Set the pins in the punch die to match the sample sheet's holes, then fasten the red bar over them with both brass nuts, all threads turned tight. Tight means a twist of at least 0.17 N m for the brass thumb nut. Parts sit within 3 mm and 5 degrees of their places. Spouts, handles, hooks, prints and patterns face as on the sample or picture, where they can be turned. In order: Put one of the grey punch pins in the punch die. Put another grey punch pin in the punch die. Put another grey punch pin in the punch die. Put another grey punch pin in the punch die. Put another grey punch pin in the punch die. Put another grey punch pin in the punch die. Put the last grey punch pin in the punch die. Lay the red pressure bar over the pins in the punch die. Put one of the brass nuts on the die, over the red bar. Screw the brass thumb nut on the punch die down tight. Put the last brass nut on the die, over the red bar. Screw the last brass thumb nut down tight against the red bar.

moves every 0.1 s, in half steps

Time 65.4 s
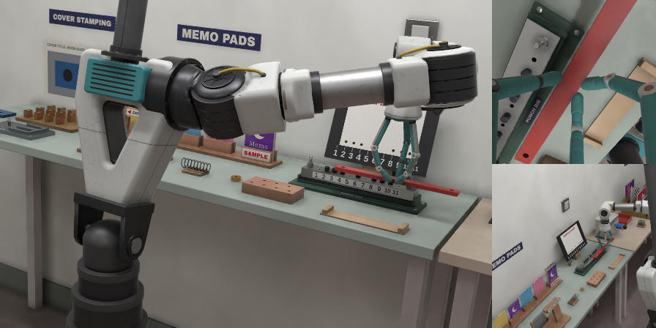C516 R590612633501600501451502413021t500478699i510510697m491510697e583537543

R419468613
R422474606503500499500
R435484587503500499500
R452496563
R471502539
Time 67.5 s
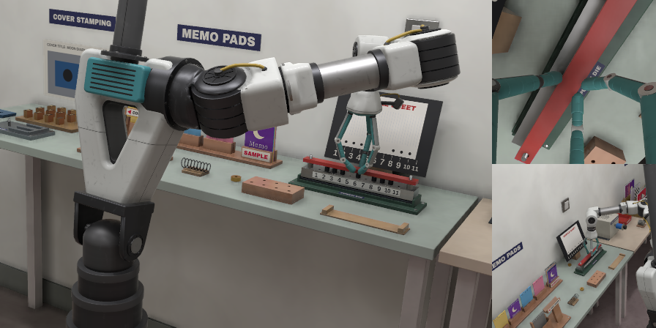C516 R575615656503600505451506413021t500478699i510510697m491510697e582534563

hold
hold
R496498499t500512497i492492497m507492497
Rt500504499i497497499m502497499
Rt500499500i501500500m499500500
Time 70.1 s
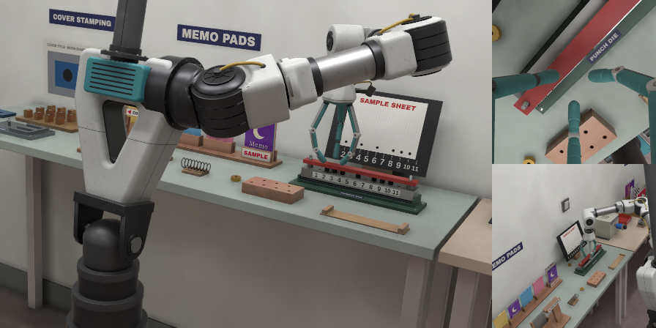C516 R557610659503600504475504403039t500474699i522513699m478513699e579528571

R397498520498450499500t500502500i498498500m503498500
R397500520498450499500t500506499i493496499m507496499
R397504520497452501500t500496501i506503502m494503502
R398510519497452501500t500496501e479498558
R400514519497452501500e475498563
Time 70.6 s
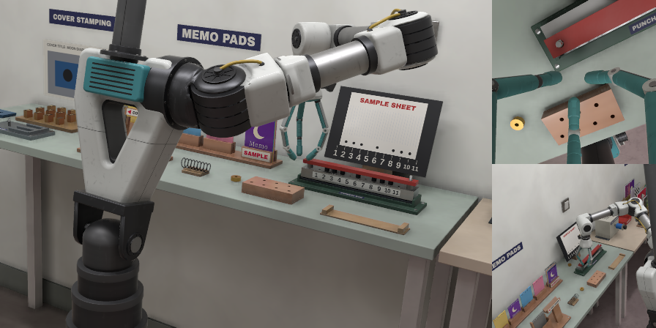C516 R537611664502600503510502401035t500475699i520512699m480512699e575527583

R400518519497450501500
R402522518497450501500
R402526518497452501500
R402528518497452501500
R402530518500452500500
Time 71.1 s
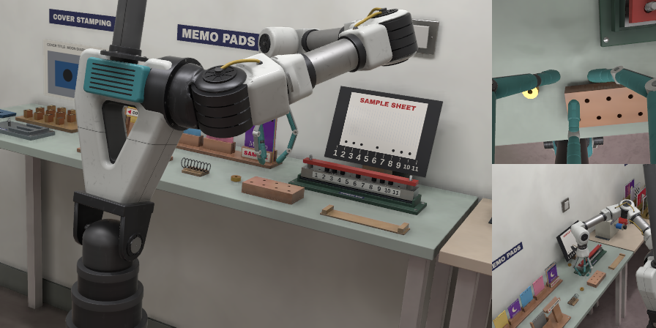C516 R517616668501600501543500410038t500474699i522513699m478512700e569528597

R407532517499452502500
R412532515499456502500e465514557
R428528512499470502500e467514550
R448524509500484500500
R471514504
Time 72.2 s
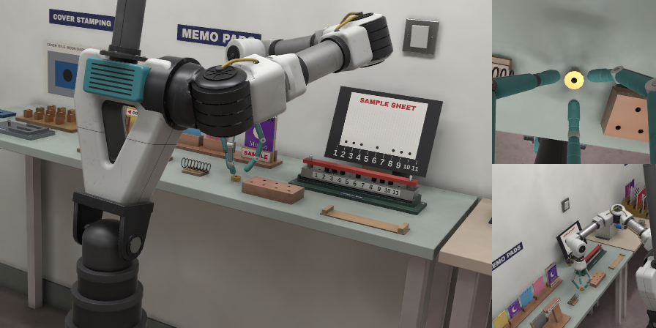C516 R499624671500600500566500425038t500474699i522513699m478512700e561532610

R496528499
R498526499
R496522499t500502500i498499500m503499500
R498514499t500508500i493496500m505498500
R498508499t500510500i491495500m504497500
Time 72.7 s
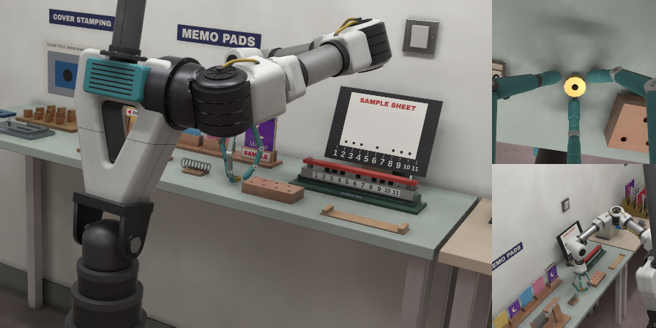C516 R499630671500600500566500425032t500478699i520511699m481511700e561535611

Rt500505500i496498500m504497500
Rt500503500i497499500m504497500
Rt500504499i494496498m506497498
Rt500512496i484490494m515492494
Rt500519493i475485489m524487490
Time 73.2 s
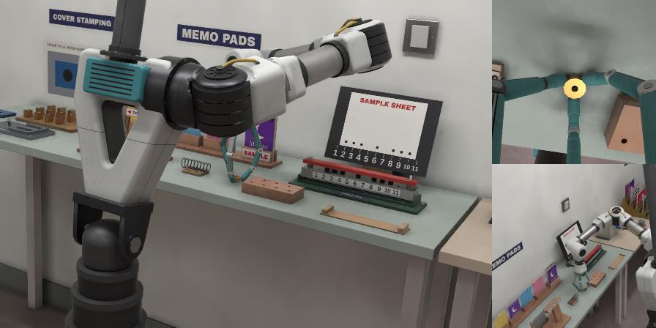C516 R499630671500600500566500425021t500484699i515508699m485509699e561535611

Rt500520492i474485488m524487489
R503492499i474484488
R511480500t500518494
R530464500500492500500t500517494i474483488
R554452502500480500500
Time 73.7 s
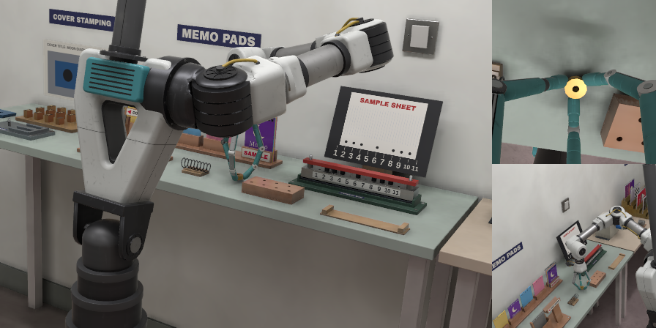C516 R501628671500600500567500425019t500486698i515509699m485508699e562534610

R580446503500466500500
R596444505500458500500
R605444504500456500500e538494441
R609444505500454500500e532492446
R611446506501454498500m524489490
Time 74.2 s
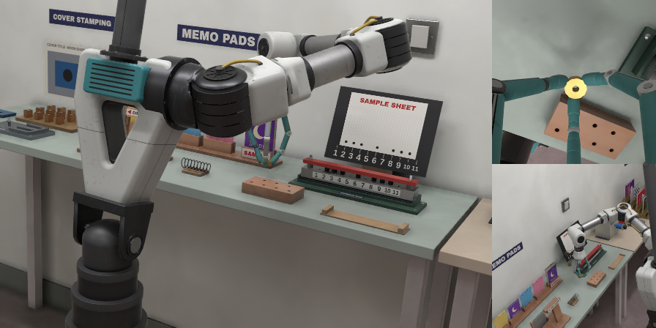C516 R520617672499600500584501446019t500486698i515509699m485508699e569532598

R612448506499454497500
R607454504501456498500
R599460504500462500500
R580472503500470500500
R558486504
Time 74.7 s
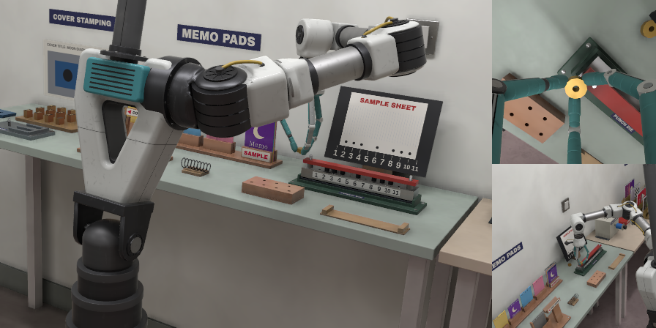C516 R542609673499600500596501472019t500486698i515508699m486509699e574533590

R535498502
hold
hold
R498498499501500498500
hold
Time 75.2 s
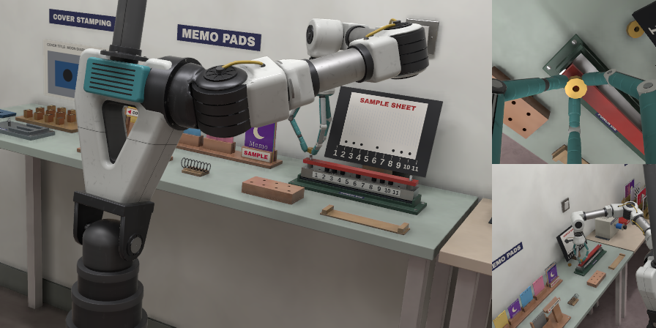C516 R547609674500600500597500476019t500486698i515508699m486509699e574533589

hold
R496500499
R494504500
R494508500
R496510501
R498512499
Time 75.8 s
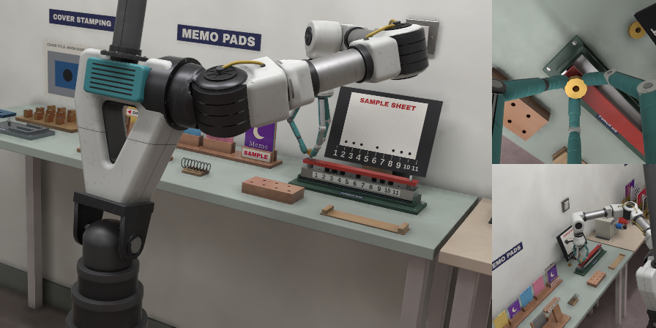C516 R546610674500600500597500476019t500486698i515508699m486509699e574534589

R498514499
Rt501516494i474483487
hold
hold
R498502499500544500500
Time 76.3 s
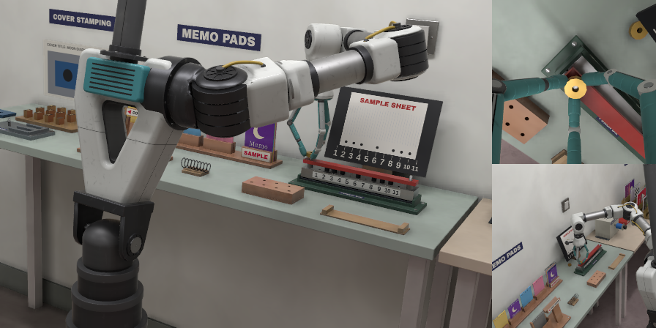C516 R546612674500600500597500476019t500485698i515508699m486509698e575535589

R498502499500588500500e497492501
R498502499500626500500
R498500499500638500500t501517494i473485488m522488491
R500500500500642500500e496486501
R501500498499644502500
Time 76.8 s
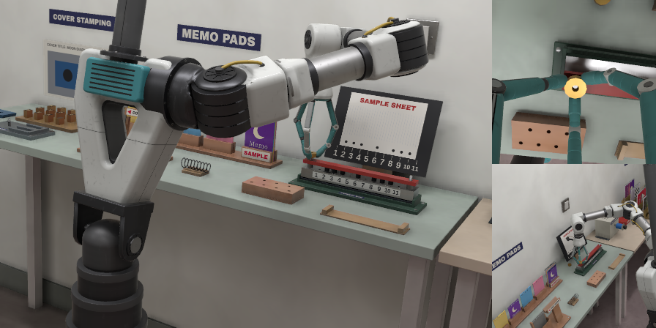C516 R546612674500600501554500416019t500485698i516507699m487509698e574532589

R501500498499644502500
R501500498500644500500e497488497
R499500497500644500500t501517494i472486487
R499500497500644500500e494480500
R499500497500644500500t501518494i472486488
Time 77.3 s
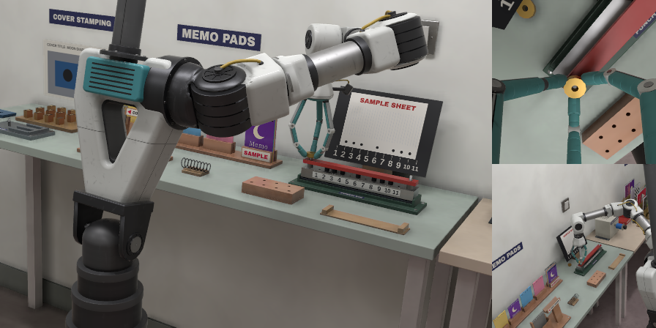C516 R547612674500600500457500410019t500484698i515507698m486508698e573528589

R499498497500644500500t501518494
R497498497499644502500
R497498497499644502500e491480501
R496498499500642500500
R496498499500642500500
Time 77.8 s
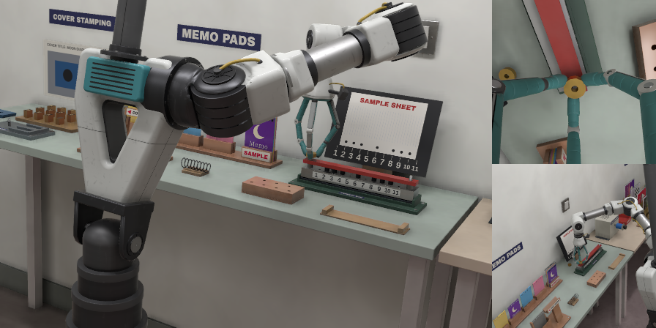C516 R547612674500600500401500488019t500485698i514508698m485508698e571524589

R496498499500642500500
R496498499500642500500
R496498499500642500500e487480506
R496496501500636500500t501517494m522489491
R496496501500598500500t501518494m522490491
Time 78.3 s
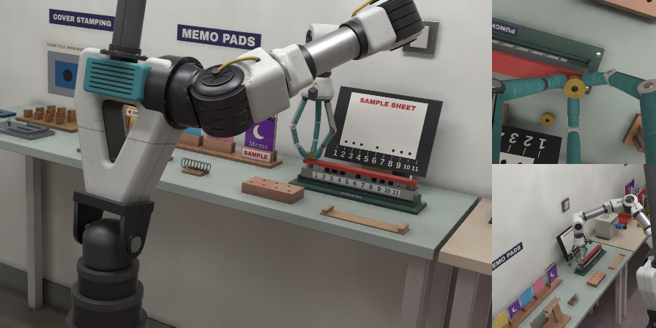C516 R547612673500600500436500577019t500485698i514508698m485508698e569519589

R497496501500556500500t501518494
Rt501518494
Rt501518494i474485488
Rt501518495
Rt501518495i473485488
Rt501509497i486492495m511495496
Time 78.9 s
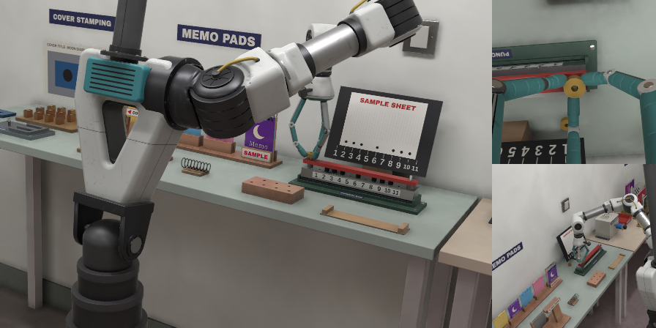C516 R547612674500600500456500590019t500484699i515507698m486508698e568518589

Rt500500499i499500500m500500501
R496496499500474500500t500499499i501501500m499501500
R496496499500432500500t500499500i501501500m499501500
R496496499500390500500t500499500i501501500m499501500e512520496
R498496499500366500500t500498500i502501500m499502500
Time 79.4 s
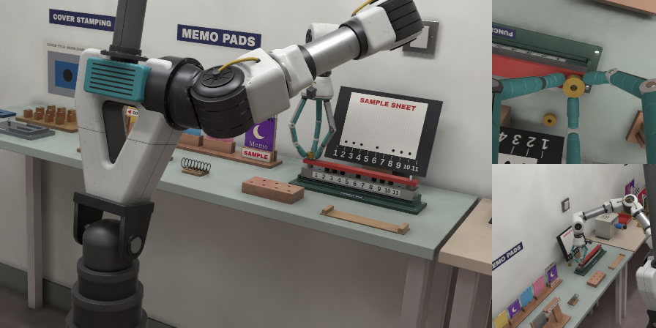C516 R547612674500600500425500567025t500481699i517509699m483509699e569519589

R498496499500356500500t500494500i504503500m496503500
R498498499500354500500i504503500m496503500
R498500499500354500500t500496501m497502500
R498498499501354498500e513528498
R496498499501354498500m499501500
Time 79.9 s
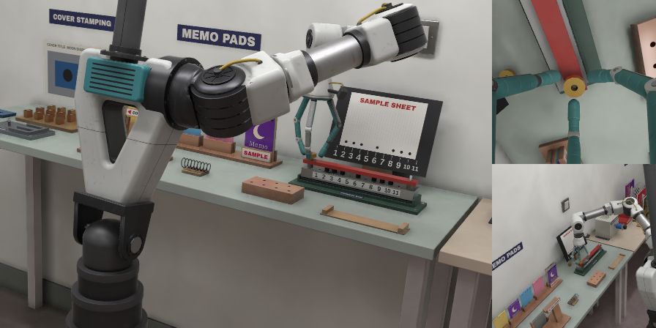C516 R547612674500600500404500471037t500475699i521512699m479512699e571525589

R496496499501354498500e507518498
R496498499500354500500
R498496499500354500500
R498498499500354500500
R498498499500352500500e508524503
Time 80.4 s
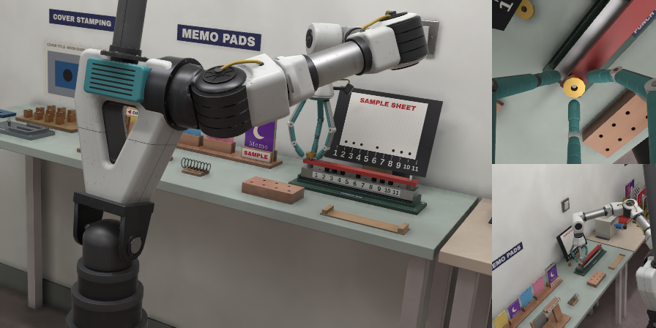C516 R547611674500600500475500403037t500475699i521512699m478513699e573529589

R496498499500352500500i501501500
R498496499500354500500
R496496499500354500500e506520502
R498498499500354500500
R498498499501354498500
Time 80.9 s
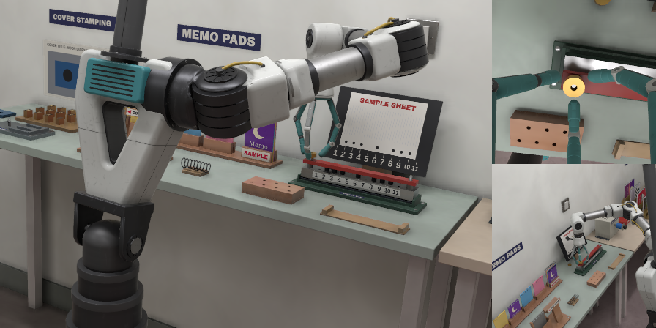C516 R547611674500600500571500429038t500475699i522513699m478513699e574532589

R498498499500354500500e504516499
R496496499500354500500
R496496499500352500500
R496498499500352500500
R498500499500352500500e504516499
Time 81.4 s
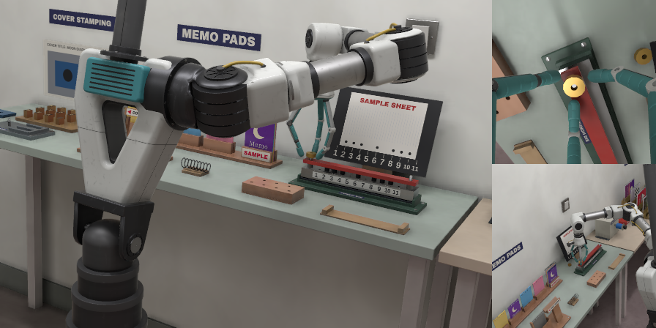C516 R547611674500600500597500525038t500475699i522513699m478513699e575536589

R498496499500354500500
R496496499500354500500
R496496499500354500500t500505500i496498500m504497500
R498498499500354500500i491495500m508495500e504518499
Rt500505500m504498500
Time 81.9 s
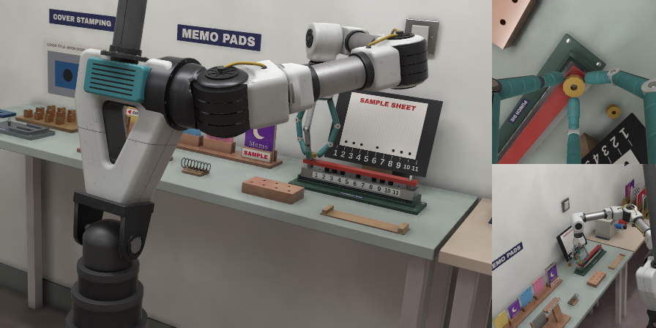C516 R547611674500600500530500596026t500479699i516510699m484509699e576538589

R498498499500490500500t500505500i497498500m504498500
R496498499500574500500t500502499i498499499m503499499
R496498499500624500500t500507497i491494496m511494496e498492499
R496498499500640500500t500512496i483490494m516490494
R496498499500644500500t500513496i482490493m516490494
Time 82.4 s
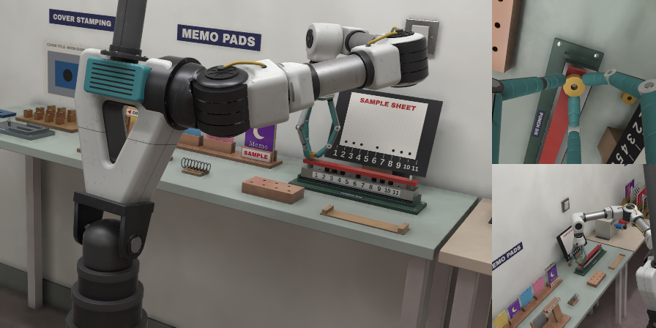C516 R547611674500600500575500567020t500483698i515508699m486508699e575538589

R496496501500646500500t500514495i479489492m518489493e496484499
R496496501500648500500
R497496501500648500500t500514495i479488491m520489492
R498496499500646500500t500515495i478487491m522489491
R498496499500646500500t500517494i476485489m524487490e497490501
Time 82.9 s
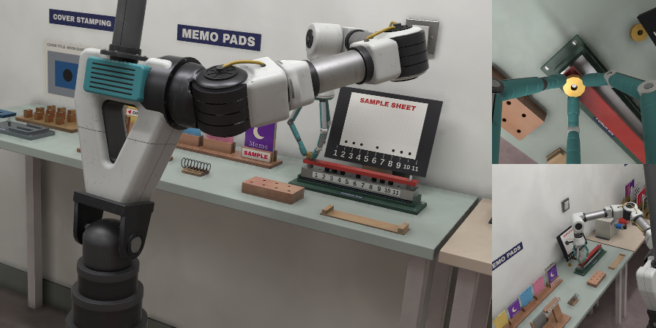C516 R547611674500600500595500470020t500484698i514509699m486507698e575535589

R498496499500646500500
R498496499500648500500m524488490
R498496499500648500500e496486499
R498496499500648500500
R498496499500646500500
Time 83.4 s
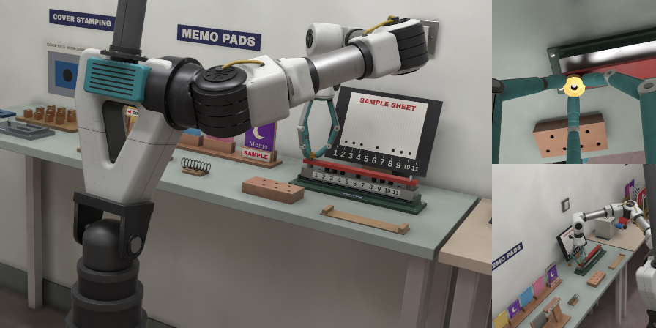C516 R547611674499600500523500403019t500484698i514508699m486507698e574531589

R498498499500646500500e494480500
R498498499500646500500
R498496499500648500500
R498496499498648499500
R498496499500646500500
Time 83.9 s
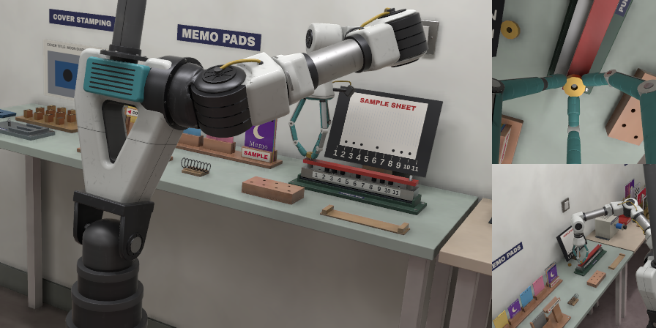C516 R547612674500600500428500430019t500484698i514508699m486508698e573527588

R499498497500646500500
R499496497500646500500e492480499
R499496497500646500500
R498496499500646500500
R496496499500648500500e487478506
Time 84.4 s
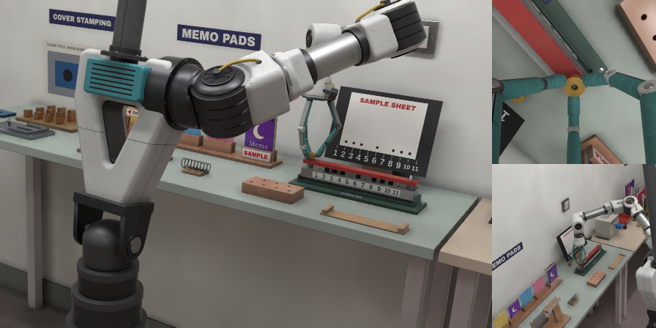C516 R547612674500600500403500525019t500484698i514509699m486508698e571523589

R496498499500648500500
R497496497500648500500
R496498499500622500500
R496496499500578500500
hold
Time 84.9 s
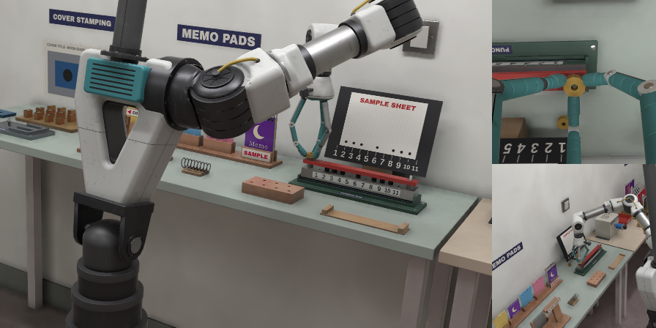C516 R547612674500600500454500589019t500484698i514508699m486508698e569519589

hold
hold
hold
Rt500512496i481489492m519491493
R496494499500492500500t500504499i493496498m506497498e499500502
R496494499500454500500t500499500i501500500m499500500e502504501
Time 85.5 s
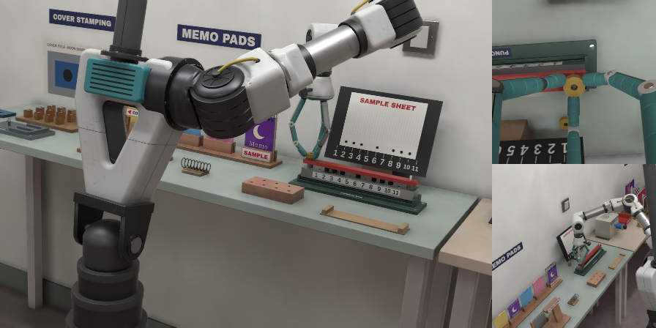C516 R547612674500600500454500589021t500483698i514509699m485508699e568518589

R496494499500410500500t500499500i501501500m499501500
R498496499500376500500t500499500i502500500m499501500
R498498499500360500500t500498500i502501500m500502500
R498498499500356500500t500495500i505502500m496503500
R498498499501354498500t500494500i505502500
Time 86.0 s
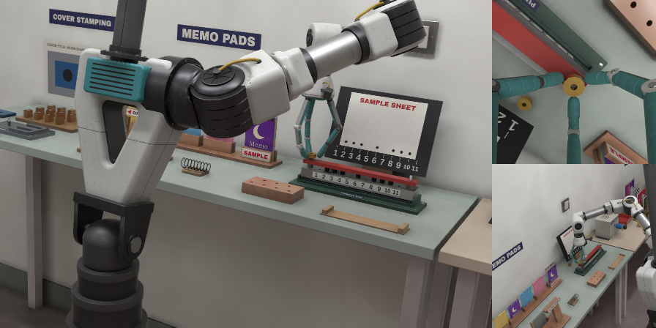C516 R547611674499600500402499522031t500478698i519511699m481510699e570522589

R498498499501354498500t500497501m496502500e511524500
R498498499501352498500t500499501m498501500
R496498499501352498500m499501500
R496498499500354500500t500499500
R496498499500354500500e508522503
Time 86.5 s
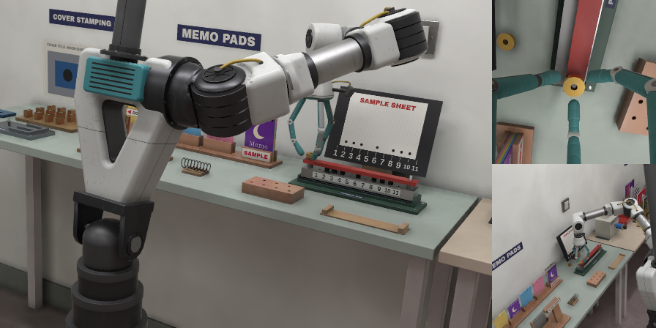C516 R547611674500600500431500428037t500475699i521512699m478512699e572527589

R498498499500354500500
R498498499501352498500
R498498499501354498500
R499498497501354498500
R496498499500354500500e506520500
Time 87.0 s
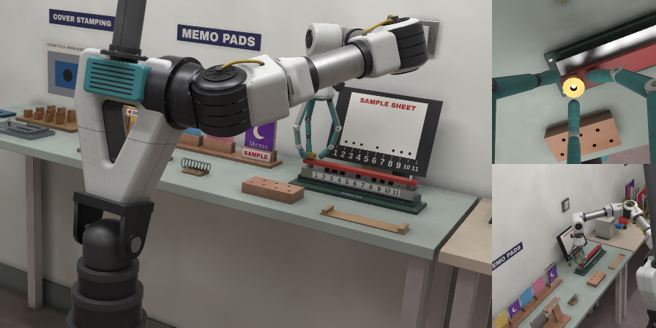C516 R547612674500600500527500404037t500475699i521512699m478512699e574531589

R496496499500352500500
R496498499500352500500
R498498499500354500500
R498498499500354500500e504516501
R498498499500354500500
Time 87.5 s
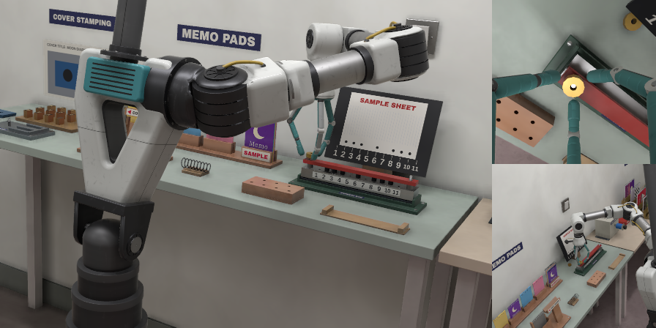C516 R547612674500600500596500474037t500475699i521512699m478512699e575535589

R496498499500354500500
R496498499500354500500
R497498501501354498500e504516501
R498498499501352498500
R496496499500352500500t500502500i498499500m502499500
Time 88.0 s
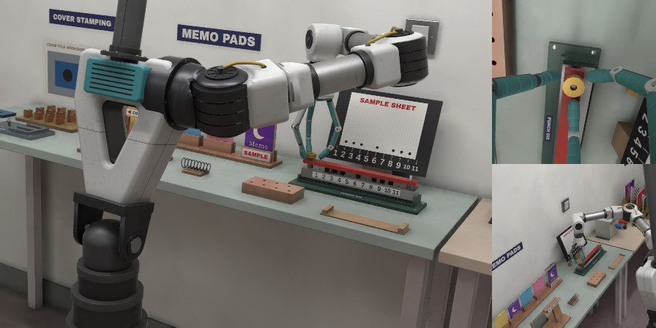C516 R547612674500600500572500569037t500475699i521512699m478512699e575537589

R496496499500352500500t500508500i496498500m504498500e502510501
R498498499500368500500t500504500
R498498499500446500500t500504500i496498500m504498500
R498498499500534500500t500504500i497498500m503498500
R498498499500604500500i497498500m503498500
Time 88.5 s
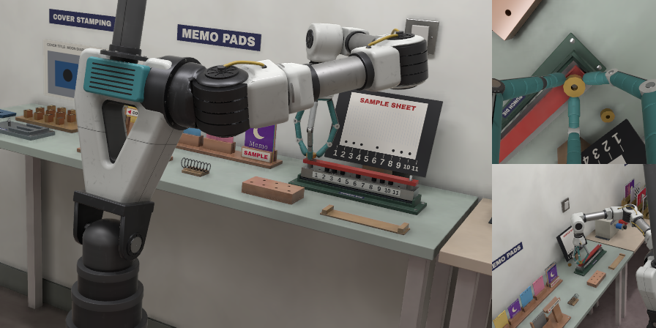C516 R547612674500600500534500594024t500482700i516509699m484509699e576539589

R496498499500634500500t500504499i495497499m505497499e498490499
R496498501500644500500t500511496i485492495m514492495
R497498501500646500500t500519493i476487490m522487490
R497498501500646500500t500519493i475487489m523487490
R497496501500648500500i476486489m523488490e498490499
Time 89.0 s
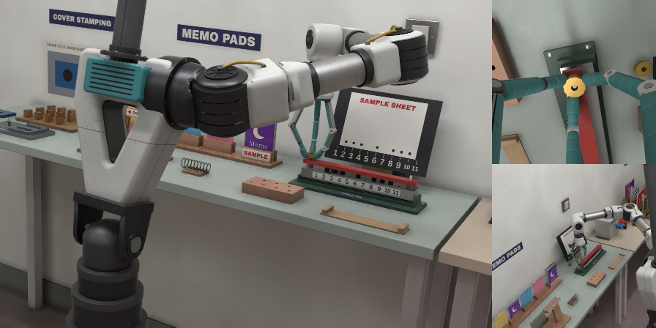C516 R547612674500600500598500522019t500484699i514509699m486507698e575536589

R498496499500648500500t500518493
R498496499500648500500m524489490
R498496499500646500500e496484499
R498496499500646500500
R498496499500646500500
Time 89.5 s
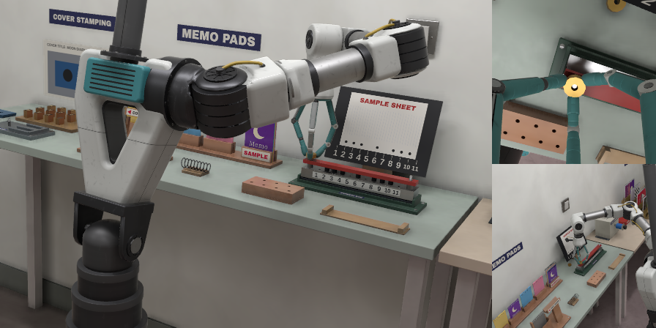C516 R547612674500600500569500427019t500484698i514508699m486507698e574533589

R498496499500648500500
R498496499500648500500e495486502
R498496499498648499500
R498496499498646499500
R499498497500646500500m524490490
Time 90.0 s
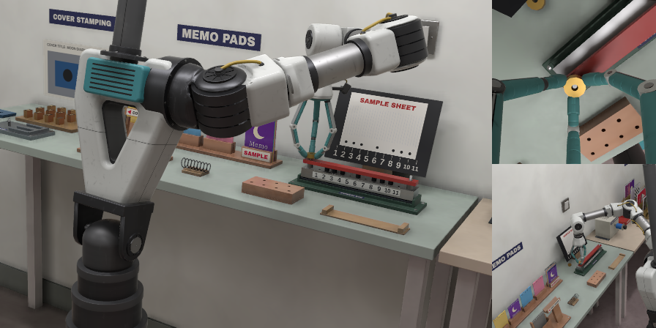C516 R547612674500600500473500404019t500484698i515508699m486507698e573530589

R499496497500646500500e494480500
R499496497500646500500
R499496497500648500500
R497498497500648500500
R497496497500648500500
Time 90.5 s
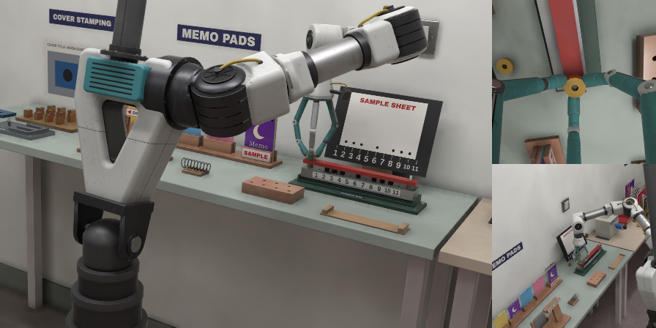C516 R547612674500600500403500474019t500485698i514509699m486508698e572526588

R496496499500646500500e488476504
R496496499500646500500
R496496499500646500500
R496496499500646500500
R496496499500640500500
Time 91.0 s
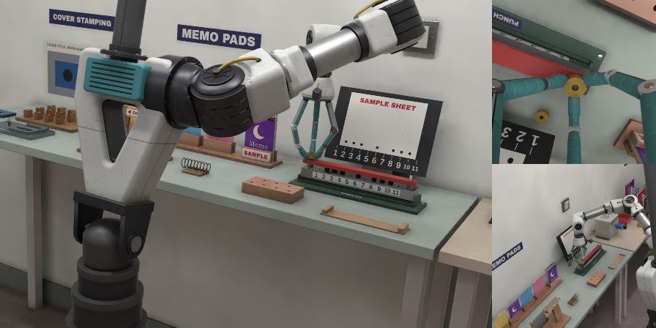C516 R547612674500600500428500569019t500485698i515508699m486508698e570521589

R496496499500602500500
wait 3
Rt500516495i475485489m524490490
hold
Rt500508497i487492495m512495495
Rt500501500i500501500m500500501
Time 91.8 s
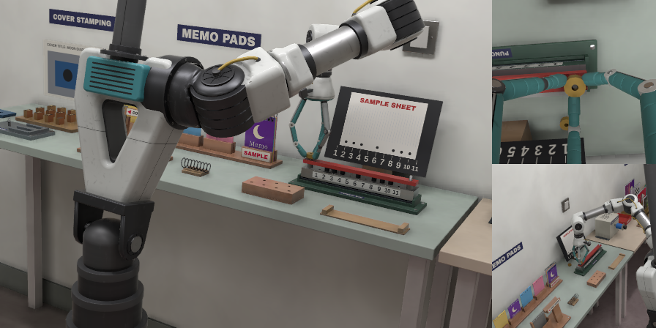C516 R547612674500600500456500590020t500484698i515508699m486508698e569519589

R496494501500476500500t500499500i501501500m499500500e499502502
R496494501500432500500t500499500i501501500m499501500
R496496501500390500500t500499499i501501500m499501499
R498496499500366500500t500498500i502501500m499502500
R499498497501358498500t500495500i505502500m496503500
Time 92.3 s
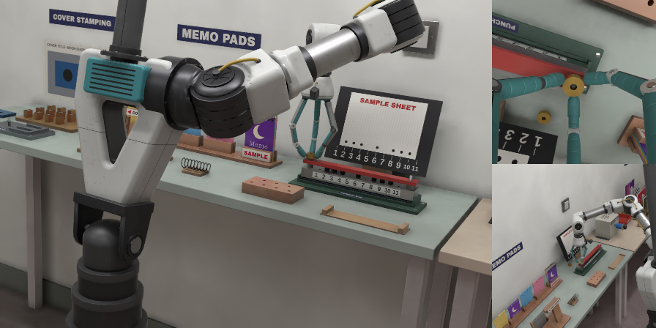C516 R547612674499600500419499559026t500481698i517510699m484509699e570521589

R498500499501354498500t500494501i504502500m495503501e511524500
R496498499501354498500t500496501
R496498499500354500500i501501500
R498498499500354500500
R498498499501354498500
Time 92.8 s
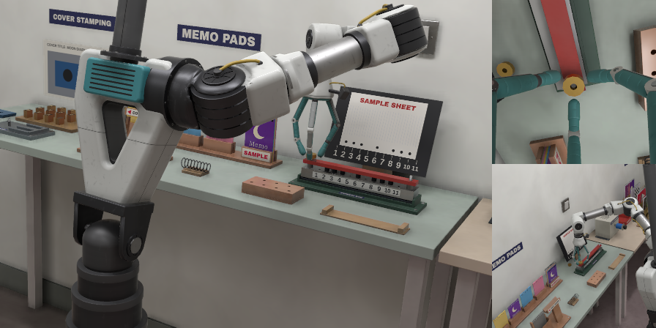C516 R547612674499600500408500461037t500475699i521512699m479512699e572526589

R498498499501352498500e509524499
R496498499501352498500
R496498499500352500500
R498498499500354500500
R498498499501354498500e506520500
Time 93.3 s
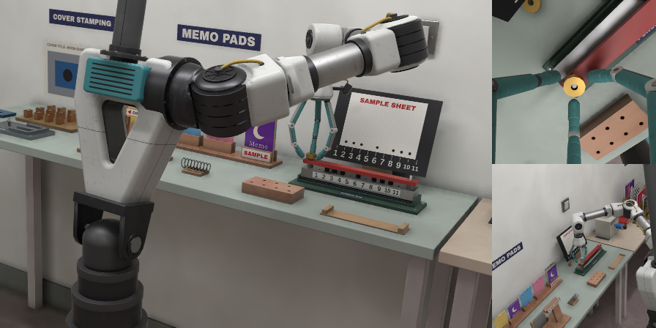C516 R547612674500600500486500401037t500475699i521512699m479512699e574531589

R498498499501354498500
R496496499501354498500
R496498499500354500500e505520504
R498498499500354500500
R498498499500352500500
